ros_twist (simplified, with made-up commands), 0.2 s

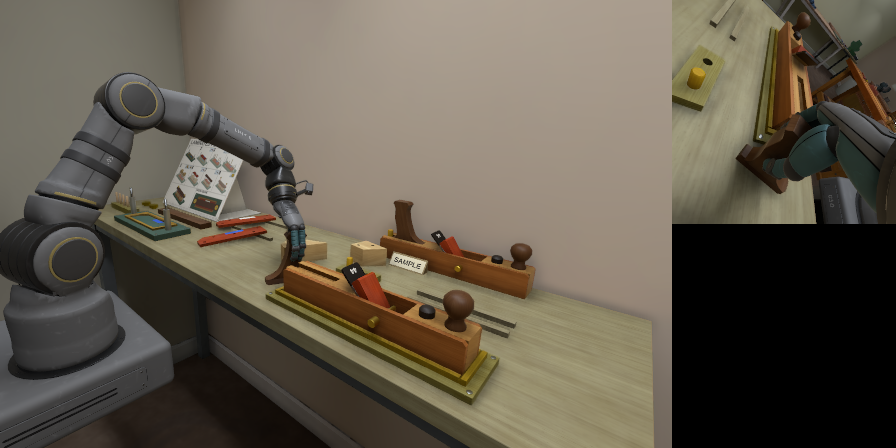R 459 -90 62, 0 0 -100, -46 -89 0, 26, tips 13 20 105, 18 59 105, 3 59 105. Base. Camera -36 -632 335, 73 63 -27, 66 -75 3

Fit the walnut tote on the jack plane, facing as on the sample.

twist: {linear: {x: 0.000, y: 0.000, z: 0.000}, angular: {x: 0.00, y: 0.00, z: 0.00}}
gripper: {position: 0.019}
thumb: {thumb_x: 0.000, thumb_y: 0.011, thumb_z: 0.000}
index: {index_x: 0.000, index_y: -0.016, index_z: 0.000}
middle: {middle_x: 0.000, middle_y: -0.014, middle_z: 0.000}
cmd_vel: {linear: {x: 0.000, y: 0.000}, angular: {z: 0.00}}
